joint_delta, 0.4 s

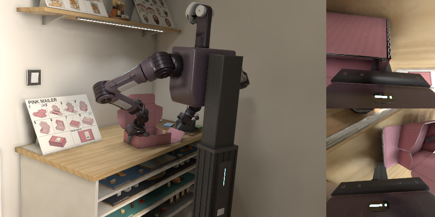R joints 55 65 -85 89 -42 15 112, 482 -250 46, 16 56 -82, -2 83 56, 0. L joints 53 41 -93 104 -35 -58 125, 476 112 25, 54 1 -84, -3 100 0, 9. Torso joints 770. Base. Camera -1112 1118 569, 78 -60 -18, -60 -79 7

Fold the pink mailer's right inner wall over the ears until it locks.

R468545518600564438541528 L503501492501514499493492 B500500500
